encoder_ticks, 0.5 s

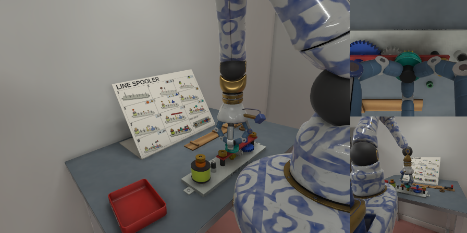R joints -9 28 -55 141 47 31 -120, 277 -184 863, -1 0 -100, 81 58 -1, 17, tips 0 -17 131, 14 8 130, -14 7 131. Torso joints 530. Base. Camera 178 395 1185, 43 -83 -35, -90 -43 -8
1940,2362,1427,3655,2578,2398,684,17,0,-17,131,14,8,130,-14,7,131,530,0,0,2048

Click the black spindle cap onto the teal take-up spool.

1926,2355,1411,3653,2559,2406,703,2,0,-2,121,-6,-3,115,6,-4,115,530,0,0,2048
